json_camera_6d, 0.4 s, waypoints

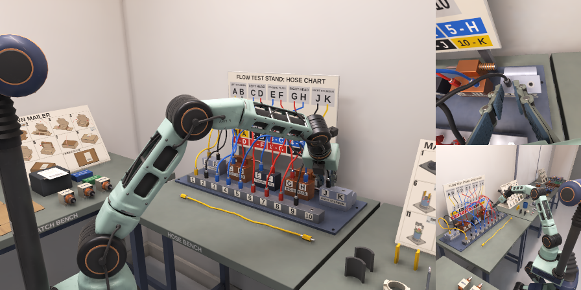R 352 112 1188, 34 53 78, 89 8 -45, 23. Base. Camera 572, -4 -96 -29
{"arm": {"position": [0.352, 0.112, 1.188], "rotation": [0.303, -0.841, 0.448, 0.891, 0.083, -0.446], "gripper": 0.023}, "base": [0.000, 0.000, 0.000]}

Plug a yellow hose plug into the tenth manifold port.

{"arm": {"position": [0.320, 0.091, 1.086], "rotation": [0.238, -0.736, 0.634, 0.950, 0.042, -0.308], "gripper": 0.023}, "base": [0.000, 0.000, 0.000]}
